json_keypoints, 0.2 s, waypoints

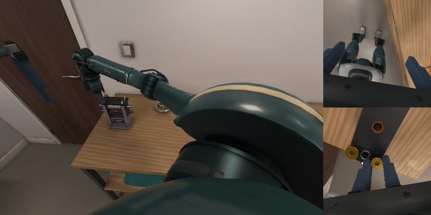R 606 -289 192, 0 -1 -100, -94 35 -1, 21. L 351 -32 445, 0 0 -100, 0 -100 0, 110. Base. Head -54 41. Camera 79 -68 572, 44 -61 -66, -81 -58 0
{"right": {"points": [605.9, -287.9, 312.4, 625.4, -295.9, 192.5, 587.3, -281.9, 192.3]}, "left": {"points": [351.1, -31.7, 564.6, 351.2, -96.8, 444.7, 351.1, 33.2, 444.6]}, "base": [0.0, 0.0, 0.000], "head": [-0.947, 0.722]}

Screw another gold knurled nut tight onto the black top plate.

{"right": {"points": [605.9, -287.8, 312.4, 630.1, -297.7, 192.6, 582.6, -280.1, 192.2]}, "left": {"points": [350.8, -31.8, 564.4, 350.9, -96.9, 444.5, 350.8, 33.1, 444.4]}}
